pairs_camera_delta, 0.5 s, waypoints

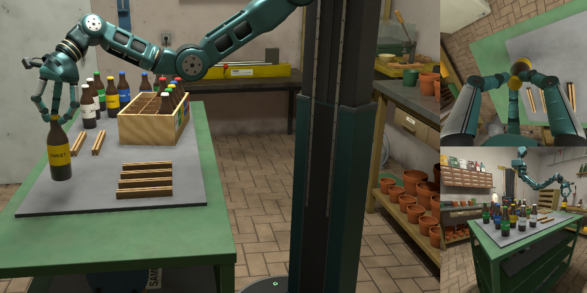R -414 -72 1116, -19 97 13, 64 2 77, 19, tips 0 -16 151, 16 9 152, -17 10 152. Base. Camera 1422, -1 -93 -36

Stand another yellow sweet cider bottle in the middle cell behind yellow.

position x=+58 y=-67 z=+93 rotation rx=+0.2 ry=+8.1 rz=+2.6 grip=-15 thumb thumb_x=+0 thumb_y=+25 thumb_z=-15 index index_x=-34 index_y=-19 index_z=-26 middle middle_x=+34 middle_y=-19 middle_z=-26 | base forward=+0 left=+0 turn_left=+0.0
